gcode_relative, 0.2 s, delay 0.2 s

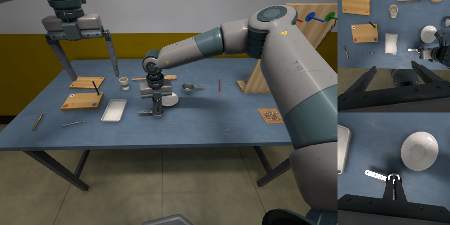R 609 -55 21, 0 0 -100, 0 -100 0, 6. L 600 148 260, 0 0 -100, 0 -100 0, 128. Camera 136 -15 509, 69 -14 -72, -19 -98 0

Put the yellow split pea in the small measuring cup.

T1 G91 G1 X0.0 Y0.7 Z-0.3 A0.0 B0.0 C0.0 S6.1
